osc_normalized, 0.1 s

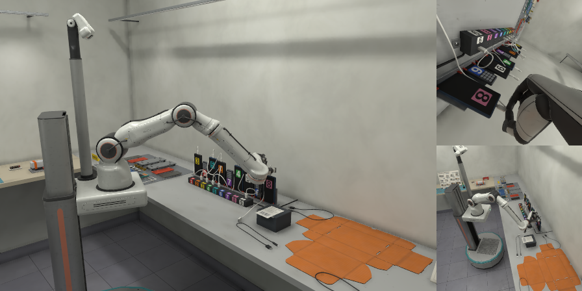R 844 -22 981, 92 35 -18, -35 94 2, 0, tips 23 56 155, 27 74 157, 9 64 89, -14 61 80, -31 59 73. Base. Camera -27 -1579 1538, 34 91 -24, 94 -35 -1

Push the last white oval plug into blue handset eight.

[-0.001, 0.000, -0.013, 0.001, -0.001, 0.013, 1.00, 0.000, 0.000, 0.000, 0.000, 0.000, 0.000, 0.000, 0.000, 0.000, 0.000, 0.000, 0.000, 0.000, 0.000, 0.000, 0.000, 0.000, 0.000]
